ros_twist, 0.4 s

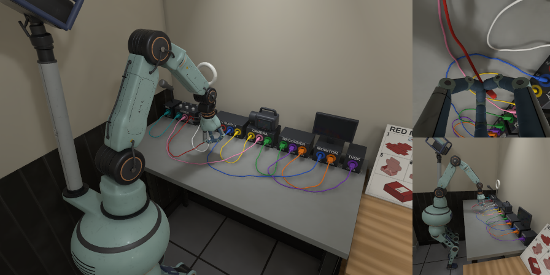R 440 -67 88, 12 -5 -99, 97 -22 13, 0, tips 0 -3 131, 9 7 132, -7 3 131. Base. Camera -443 -614 786, 70 46 -54, 53 -85 -4

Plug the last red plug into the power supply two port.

twist: {linear: {x: 0.093, y: 0.066, z: -0.002}, angular: {x: -0.05, y: -0.08, z: 0.69}}
gripper: {position: 0.013}
thumb: {thumb_x: 0.000, thumb_y: 0.000, thumb_z: 0.000}
index: {index_x: 0.000, index_y: 0.000, index_z: 0.000}
middle: {middle_x: 0.000, middle_y: 0.000, middle_z: 0.000}
cmd_vel: {linear: {x: 0.000, y: 0.000}, angular: {z: 0.000}}
